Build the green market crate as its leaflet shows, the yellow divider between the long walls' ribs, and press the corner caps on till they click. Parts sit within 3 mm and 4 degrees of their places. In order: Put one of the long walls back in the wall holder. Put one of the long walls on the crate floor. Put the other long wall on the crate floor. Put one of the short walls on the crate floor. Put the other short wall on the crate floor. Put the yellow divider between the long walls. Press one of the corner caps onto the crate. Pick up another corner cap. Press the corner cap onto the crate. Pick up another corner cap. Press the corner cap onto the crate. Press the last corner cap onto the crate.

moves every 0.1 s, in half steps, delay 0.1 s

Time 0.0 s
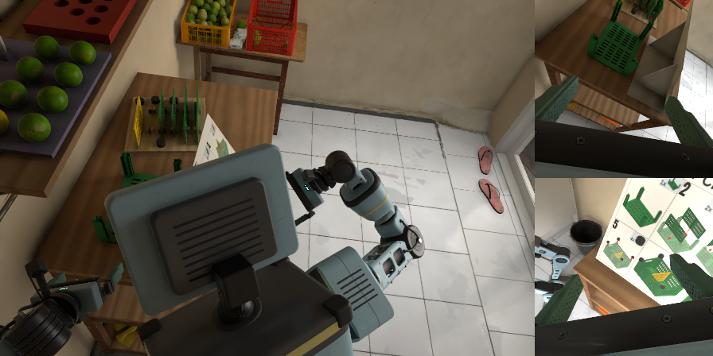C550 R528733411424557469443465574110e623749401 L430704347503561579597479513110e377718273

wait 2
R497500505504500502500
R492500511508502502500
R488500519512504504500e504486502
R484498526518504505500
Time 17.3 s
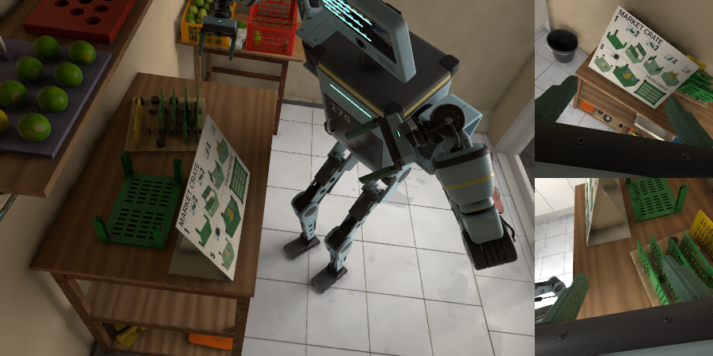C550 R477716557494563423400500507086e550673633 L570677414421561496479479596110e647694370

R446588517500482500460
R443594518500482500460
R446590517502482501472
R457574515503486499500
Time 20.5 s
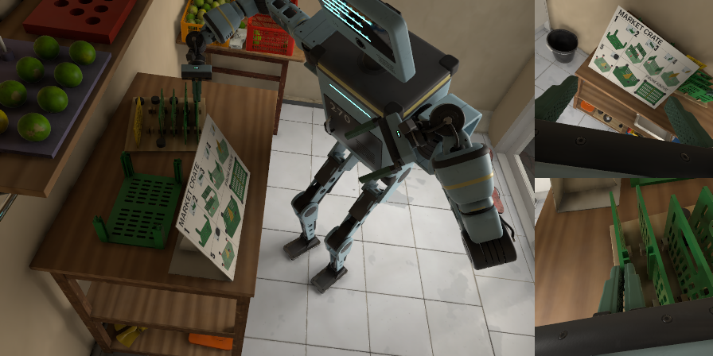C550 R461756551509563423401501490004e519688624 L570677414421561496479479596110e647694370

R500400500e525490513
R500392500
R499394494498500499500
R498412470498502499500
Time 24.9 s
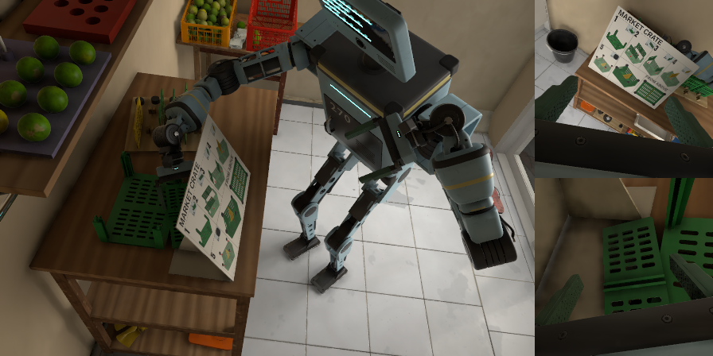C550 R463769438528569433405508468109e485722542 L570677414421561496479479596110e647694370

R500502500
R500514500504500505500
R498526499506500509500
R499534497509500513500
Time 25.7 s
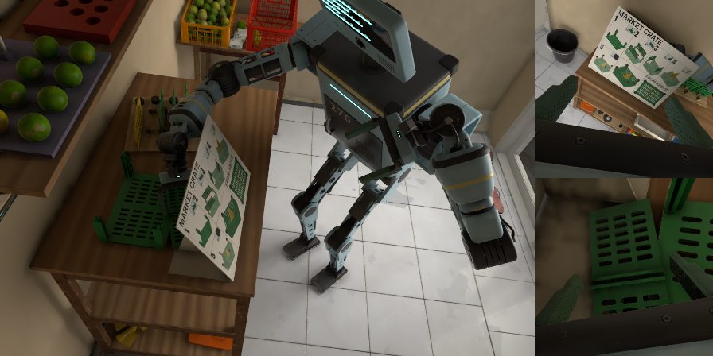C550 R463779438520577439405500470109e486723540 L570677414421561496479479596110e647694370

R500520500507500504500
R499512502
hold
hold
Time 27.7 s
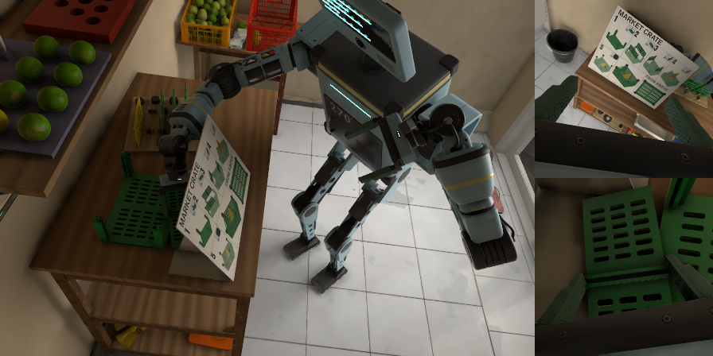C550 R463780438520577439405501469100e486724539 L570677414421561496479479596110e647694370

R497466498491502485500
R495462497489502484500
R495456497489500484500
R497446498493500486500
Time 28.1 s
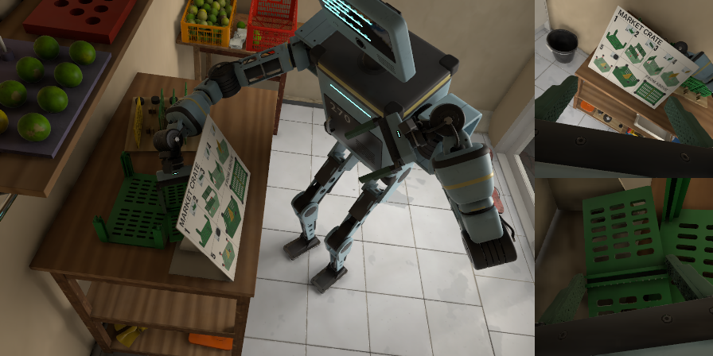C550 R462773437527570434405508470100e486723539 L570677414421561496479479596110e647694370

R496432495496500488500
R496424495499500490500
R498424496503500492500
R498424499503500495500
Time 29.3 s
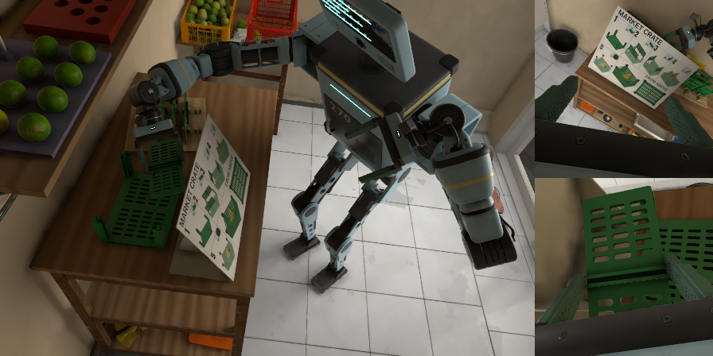C550 R447742459533571438406518470100e480707553 L570677414421561496479479596110e647694370

R497506612503500507500
R501504613501500506500
R502504611501500506500
R502506611503498507500
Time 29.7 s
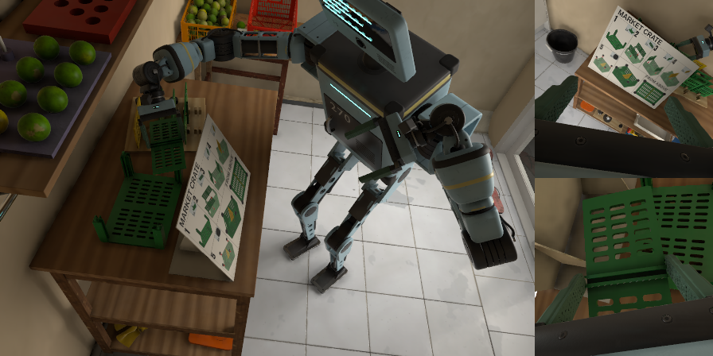C550 R446743480530573439405513470100e482707570 L570677414421561496479479596110e647694370

R504506612503498507500
R503504614503500507500
R501504613501500506500
R502506611501500506500
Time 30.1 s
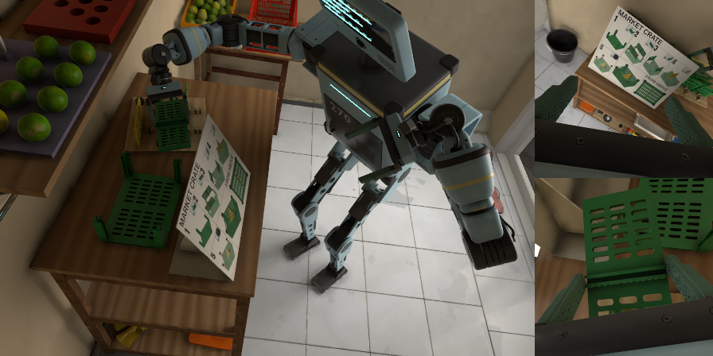C550 R446744504525576440405509470100e489705590 L570677414421561496479479596110e647694370

R502506611503500507500
R501504613503500507500
R504504608501498506500
R504504590501498506500
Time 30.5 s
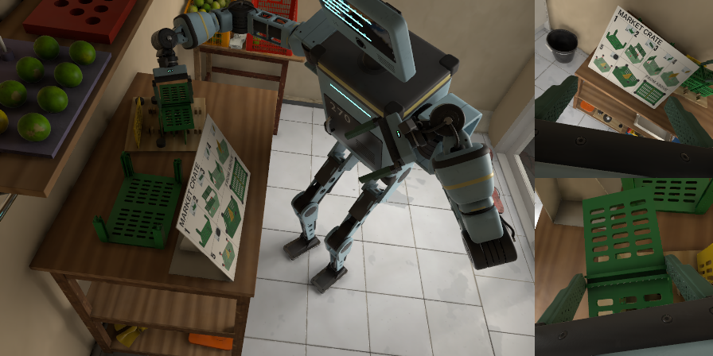C550 R446745528522578441405504470100e498700605 L570677414421561496479479596110e647694370

R501504565502500504500
R500502533
R501502510
hold
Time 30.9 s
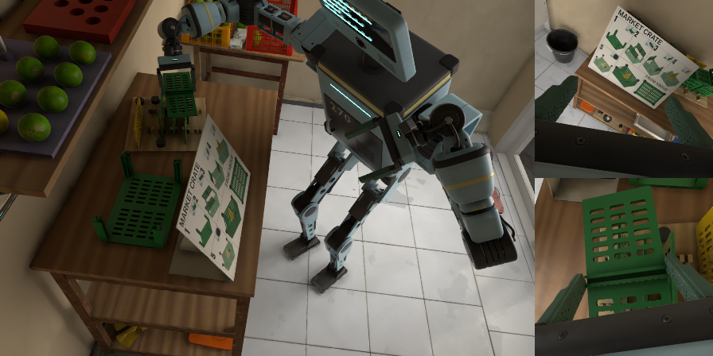C550 R447745543520579442405501470100e503696612 L570677414421561496479479596110e647694370

hold
R500516500501504503500
R502534501501508503500
R502540504499510502500
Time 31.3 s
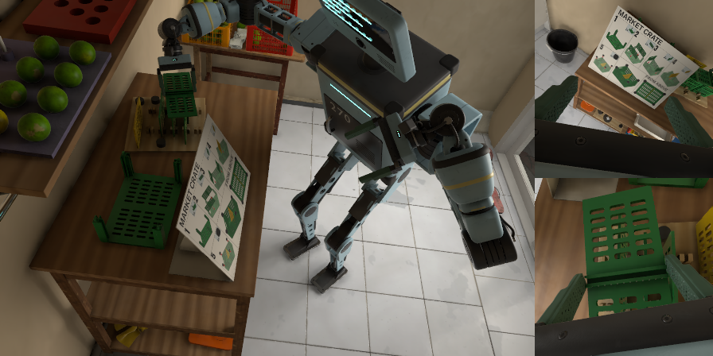C550 R447747543518579442404501471100e504696612 L570677414421561496479479596110e647694370

R502534501499508502500
R500528500
R500518500
R500510500
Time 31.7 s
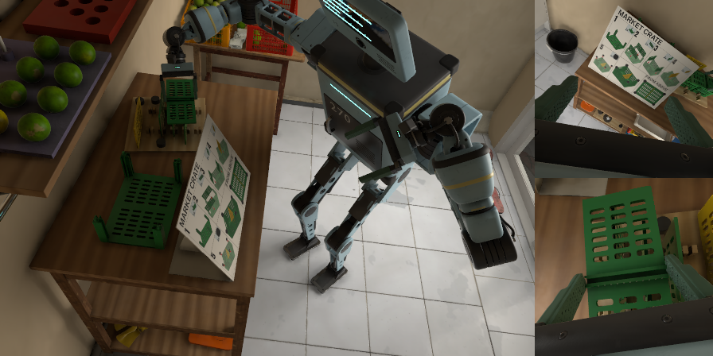C550 R447755543514579441403500476100e505696613 L570677414421561496479479596110e647694370

hold
hold
hold
R500500500500500500510
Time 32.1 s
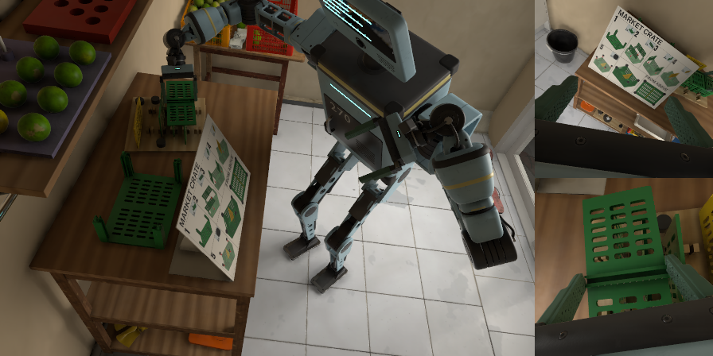C550 R447756543514579441403500476100e505696613 L570677414421561496479479596110e647694370

hold
hold
hold
R500484500
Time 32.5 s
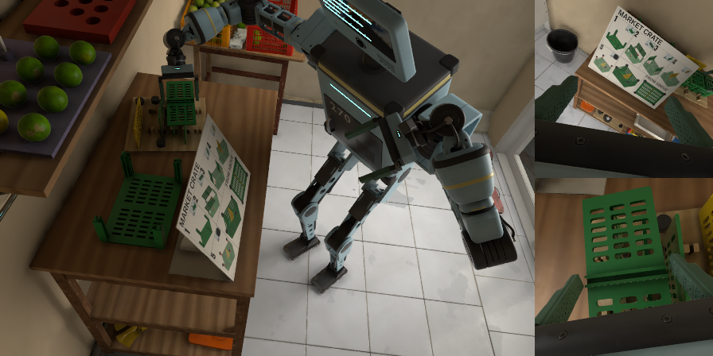C550 R447756543514579441403500476110e505696613 L570677414421561496479479596110e647694370

R500456500
R506442502496506495500
R517446504490514486500
R526462505482520479500
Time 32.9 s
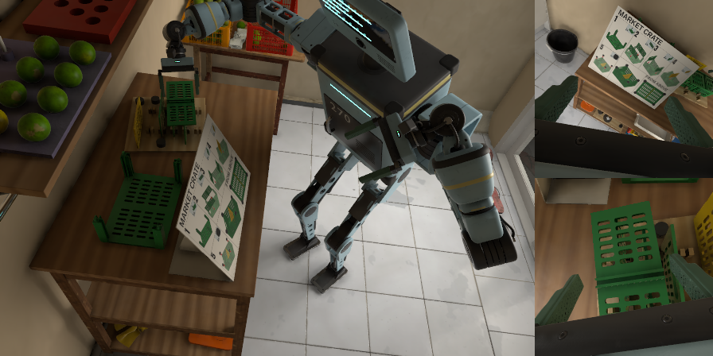C550 R448747543515578439402502479110e506694614 L570677414421561496479479596110e647694370

R527484506482524476500
R527498506480524475460
R527500506480524475460e529486521
R527498506479524477460
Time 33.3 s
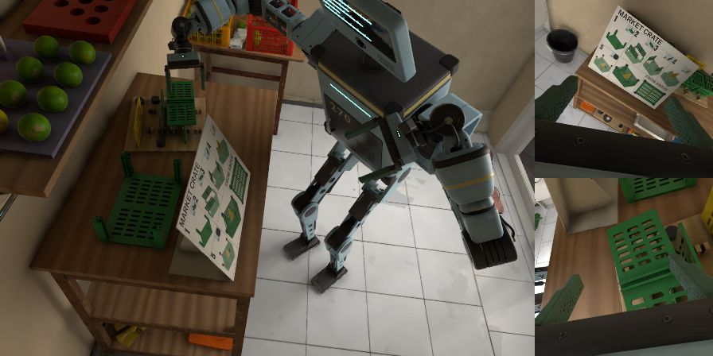C550 R455744545515564425402520497094e513689620 L570677414421561496479479596110e647694370

R527498506481524478460
R526500507482524476460
R525502506480522475469
R522502507479522477500
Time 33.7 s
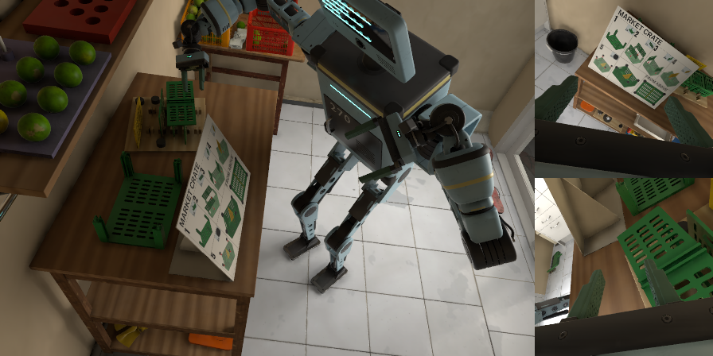C550 R460743546511552415407535509044e517686623 L570677414421561496479479596110e647694370

R522502507481524478500
R519502507482524476500
R517504506480524475500
R515504507479524477500
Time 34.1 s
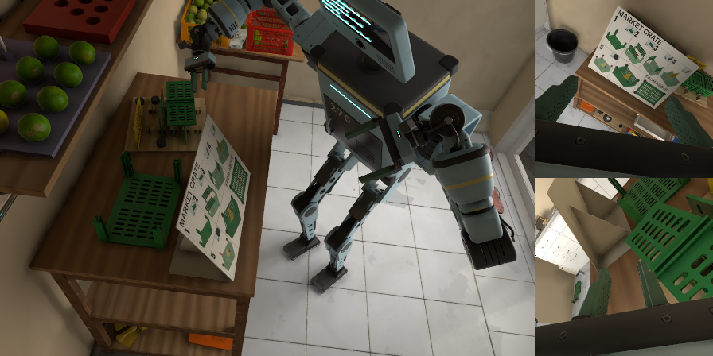C550 R464744547504538408417553519034e522683625 L570677414421561496479479596110e647694370

R513506509481524478500
R511508509482522476500
R509508508482522476500
R507508507481524478500
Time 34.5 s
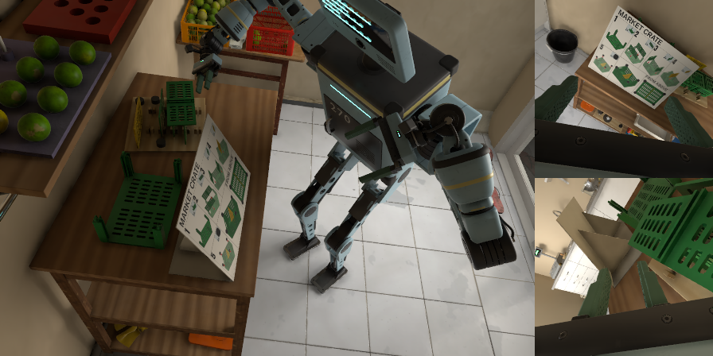C550 R466745549492525403432569523034e525683627 L570677414421561496479479596110e647694370

R506510509479524477500
R502512511480524475500e512512508
R501512510482524476500
R499512509482524476500
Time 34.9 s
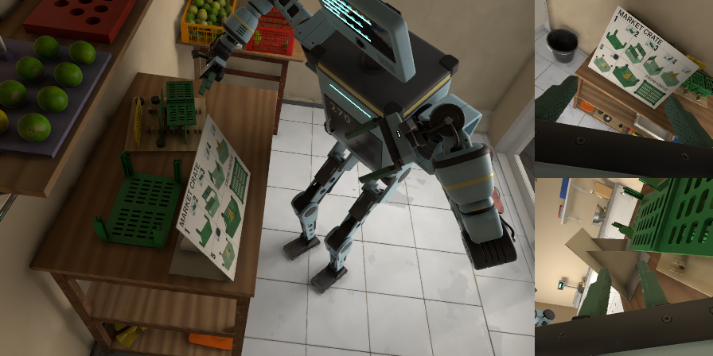C550 R467747551478514403450584523034e527685628 L570677414421561496479479596110e647694370

R498516511482524476500
R497516512481524478500
R495516511481524478500
R495516511481522478500
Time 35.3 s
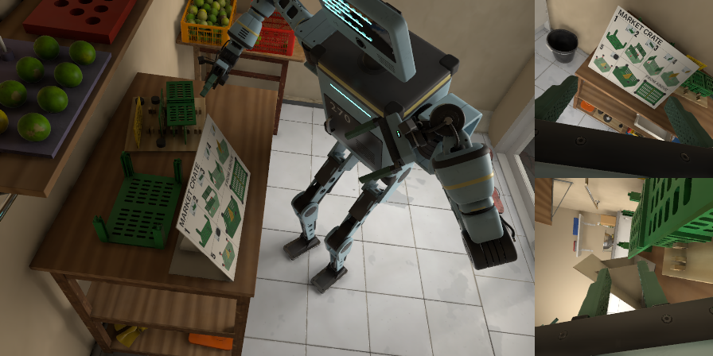C550 R467750554462506408469593518034e528687629 L570677414421561496479479596110e647694370

R495516511480522475500
R495516511480524475500
R495516511482524476500
R497516512484522480500
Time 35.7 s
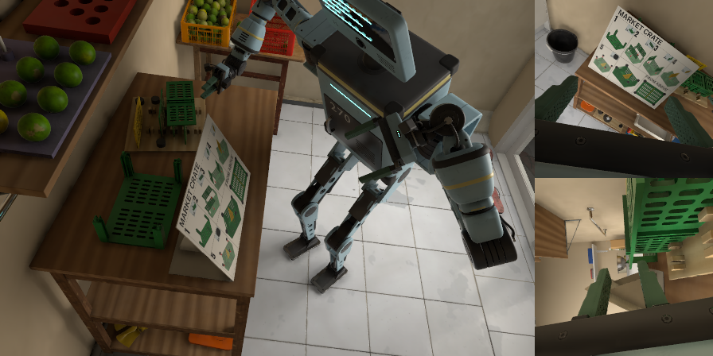C550 R465754556447501415490599508034e528689629 L570677414421561496479479596110e647694370

R498512511486518484500
R498508506492510490500
R499504502496504495500
hold
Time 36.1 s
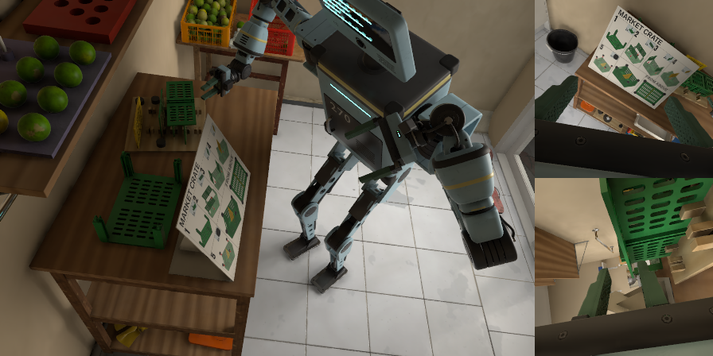C550 R465756558439500421500600500034e527690628 L570677414421561496479479596110e647694370

hold
hold
R485500486500500500488
R470502473499502502500
R462504471
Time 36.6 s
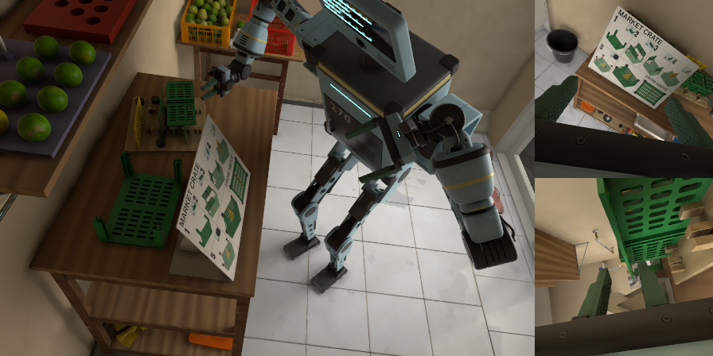C550 R464756557438500421501600500034e526690628 L570677414421561496479479596110e647694370

R463504476
R468502484
R473500490
R484498495
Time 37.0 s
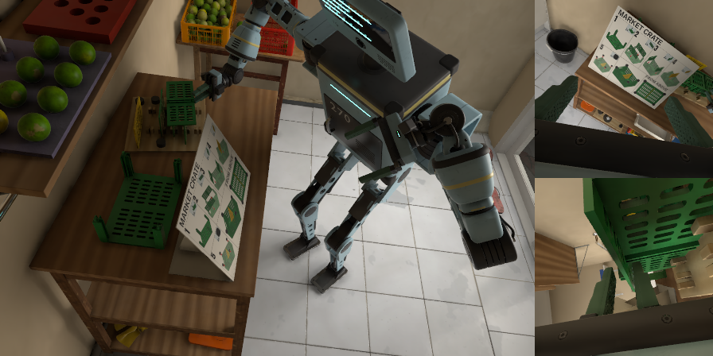C550 R456757552438499422500600499022e520693625 L570677414421561496479479596110e647694370

hold
R500500500
R500500500500500500478
hold
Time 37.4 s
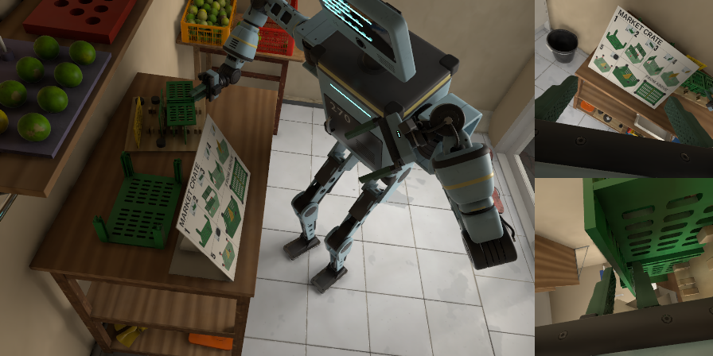C550 R454757551438499422500600499022e519694624 L570677414421561496479479596110e647694370

hold
hold
hold
hold
R502472501501500498500
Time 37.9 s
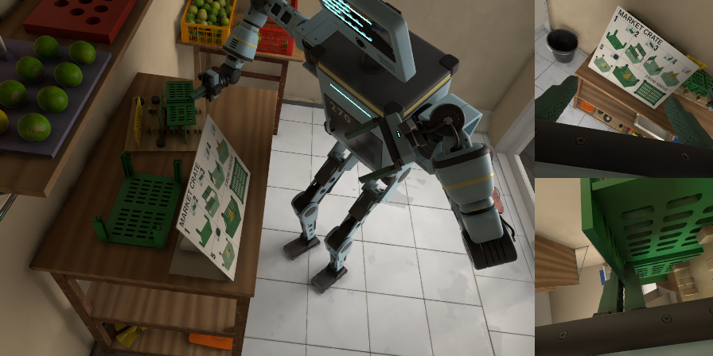C550 R454757551438500422500600499004e519694624 L570677414421561496479479596110e647694370

R502446501500500496500
R504440498504496483500
R507450497507492471500
R506460499508490465500
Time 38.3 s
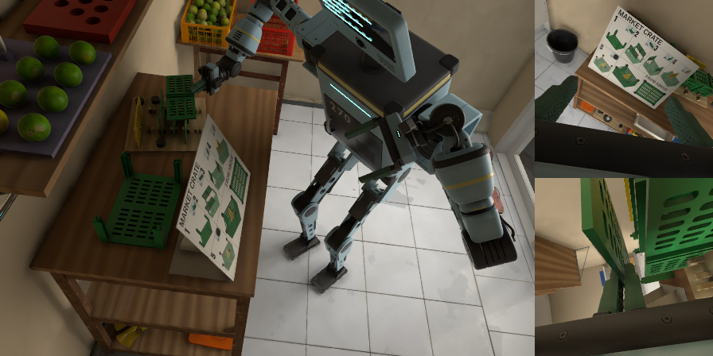C550 R454748551439505421506600501004e527689628 L570677414421561496479479596110e647694370

R504468500508490465500
R506470499508490465500
R507470500508490465500
R507470500508492465500
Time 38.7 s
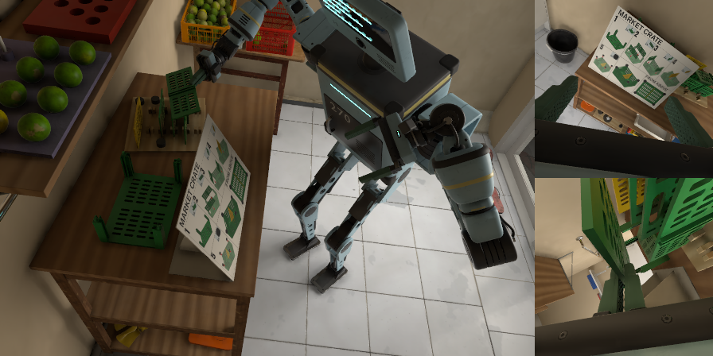C550 R456740550451528418534593511004e532673628 L570677414421561496479479596110e647694370

R506470499508492462500
R507474497508494462500
R508478498508496462500
R507480500507500464500
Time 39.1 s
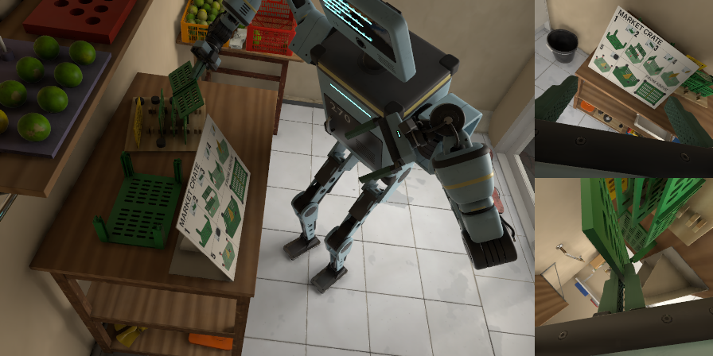C550 R458735550465545418558579520004e528657620 L570677414421561496479479596110e647694370

R506484502507502464500
R506488502508504462500
R506492502508506462500
R507496500507508464500
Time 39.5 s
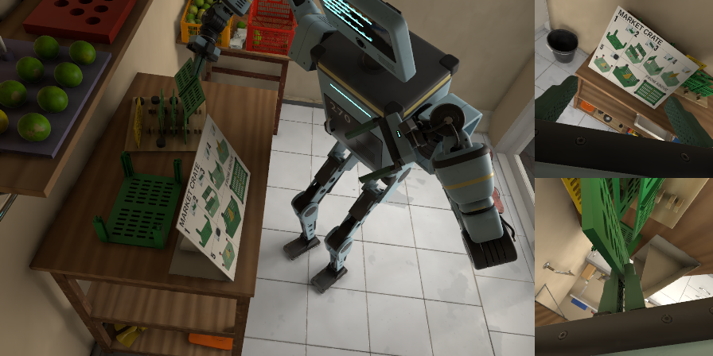C550 R459732550477557421575562523004e525647611 L570677414421561496479479596110e647694370

R506498502508510465500
R505500503508510465500e472466439
R504502500508510465500
R504502500508512465500e479486463
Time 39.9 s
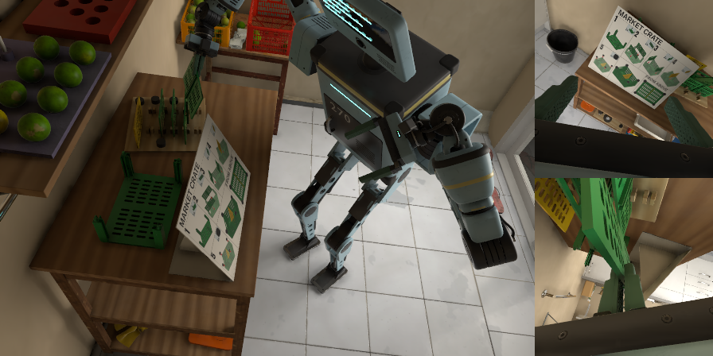C550 R461732550489567426590537520004e519639599 L570677414421561496479479596110e647694370

R506502502507512467500e486498484
R507512504507512467500e482508488
R505528503507510467500e469514482
R499556502505506477500
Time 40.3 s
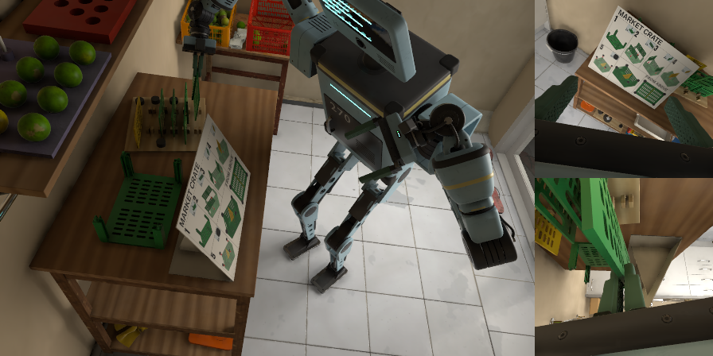C550 R462733551501573431598512514004e515638593 L570677414421561496479479596110e647694370

R494578501503504488500
R494578501
R494560501
R497532501
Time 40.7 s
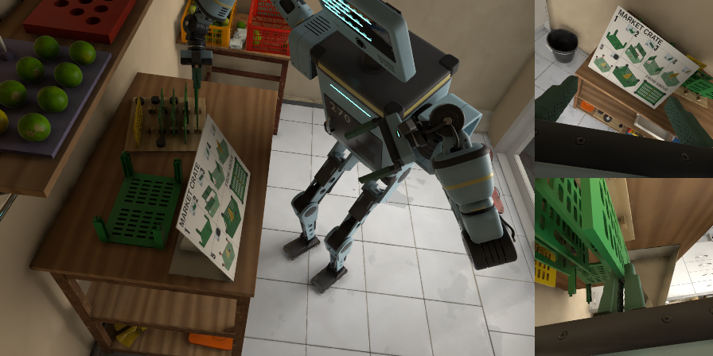C550 R461748551508574433599499510004e506647593 L570677414421561496479479596110e647694370

R500510500
hold
hold
R501510498
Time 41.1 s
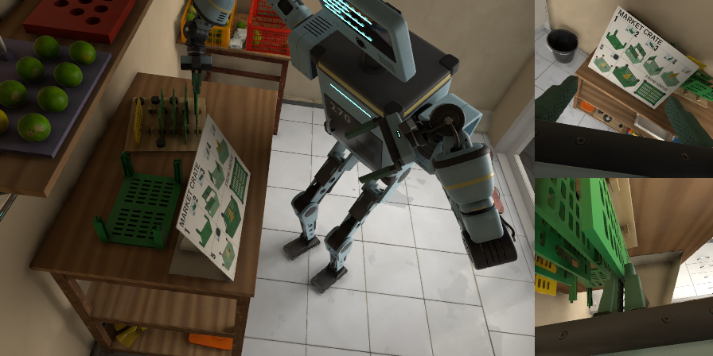C550 R461752551507574433599500510004e504650594 L570677414421561496479479596110e647694370

R502522497501500498500
R501524498
R500518500
R500516500
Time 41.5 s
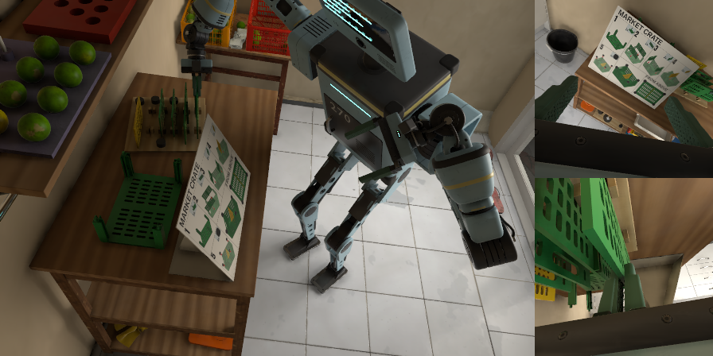C550 R461755551508575434599499510004e503652595 L570677414421561496479479596110e647694370

R500514500
R500508500
hold
hold
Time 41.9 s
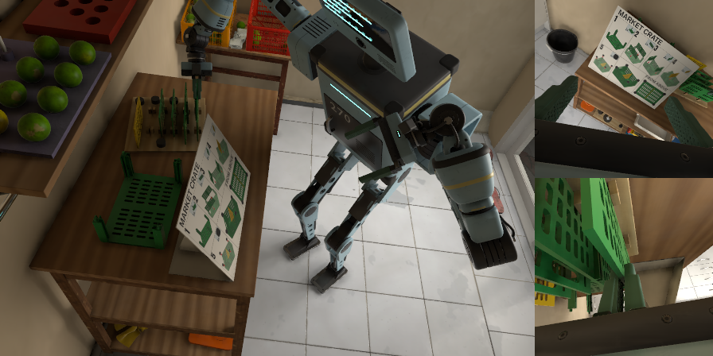C550 R461758551508575434599499510004e502654595 L570677414421561496479479596110e647694370

R500508500
R500518500
R500520500
R500518500
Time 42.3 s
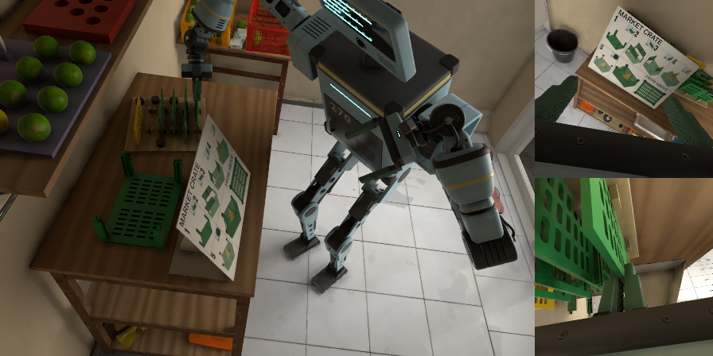C550 R461761551508575434599499510004e501657596 L570677414421561496479479596110e647694370

R500510500
hold
hold
R500502500501500498518
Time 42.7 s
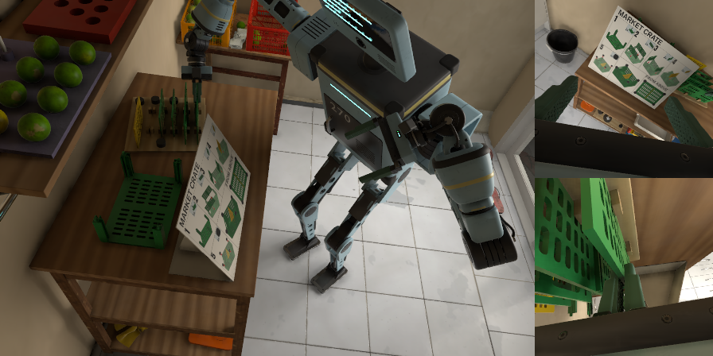C550 R461762551507574433599499510004e501658597 L570677414421561496479479596110e647694370

hold
hold
hold
R502496501
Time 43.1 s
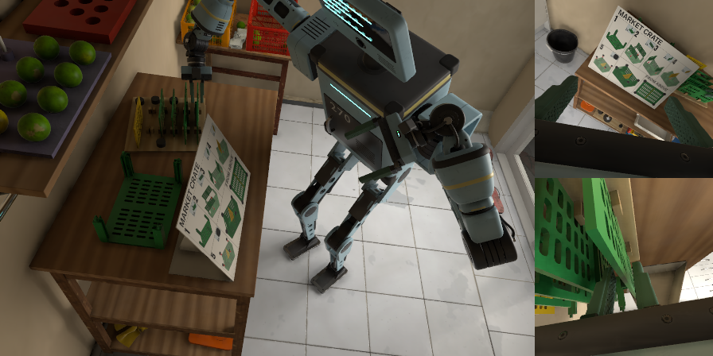C550 R461762551508574434599498510022e500658596 L570677414421561496479479596110e647694370

R502478501
R500458504497500501500
R497446527488500500500
R496446547479500499500
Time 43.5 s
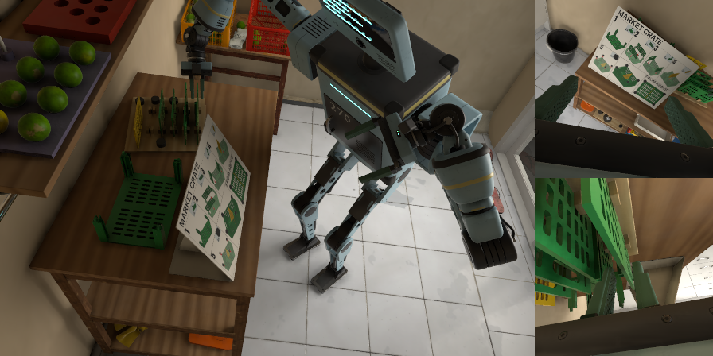C550 R461756552508573432599499510022e502655596 L570677414421561496479479596110e647694370

R495460549478500500500
R496476540482496503500
R498490522488482518500
R498498506494468539500e508512517
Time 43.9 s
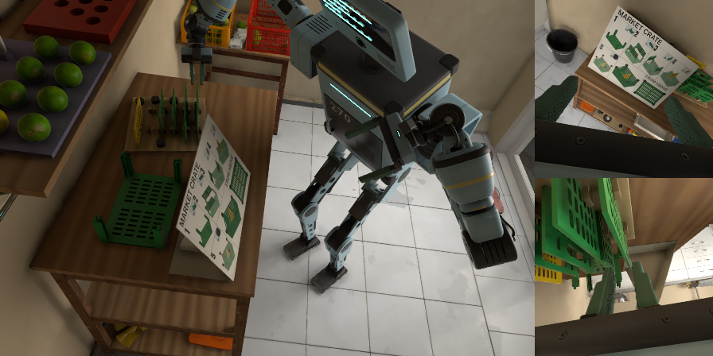C550 R460749561508563423599502513022e507655602 L570677414421561496479479596110e647694370

R498500499495454556500
R500500500493442569500
R500500500492436578500
R500500500493432581500
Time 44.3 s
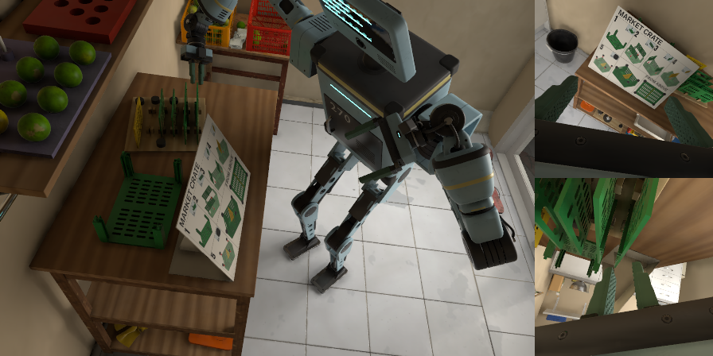C550 R460748561508563423571551549022e511660610 L570677414421561496479479596110e647694370

R500500500494432584500
R500502500492432586500
R501502498492430586500
R500500500494430584500
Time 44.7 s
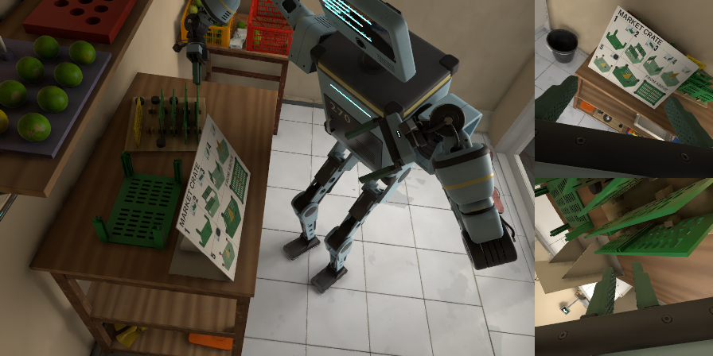C550 R460749561508563423497578563022e515666616 L570677414421561496479479596110e647694370

R500500500494430584500
R500500500492432583500
R500500500492432583500
R500500500492432583500
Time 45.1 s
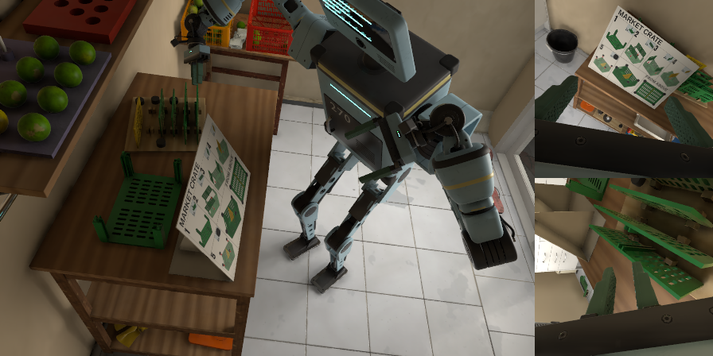C550 R460748561508563423433561542022e517670619 L570677414421561496479479596110e647694370

R500500500493436577500
R500502500494444568500
R500500500495454556500
R501500498496466540500
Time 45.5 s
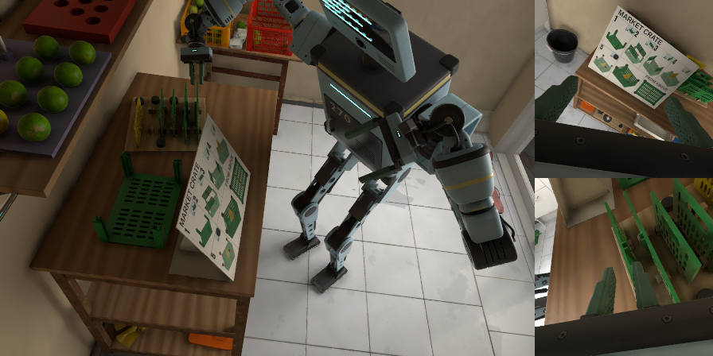C550 R460749561508563423401514501022e519674622 L570677414421561496479479596110e647694370

R500500500498482522500
hold
hold
hold
R502510478
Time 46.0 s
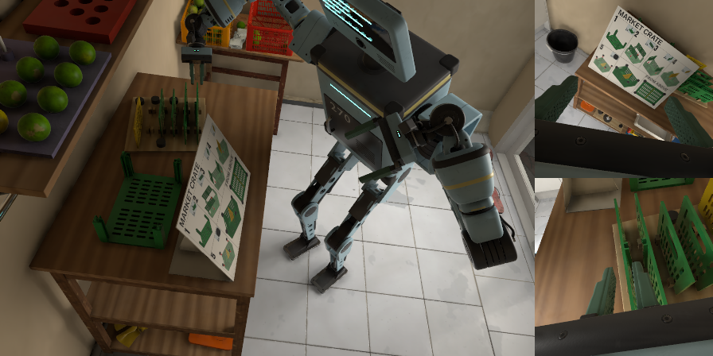C550 R460749561508563423401500489022e520675622 L570677414421561496479479596110e647694370

R502520456499500497500
R503534447
R503540454
R503542473501502498500
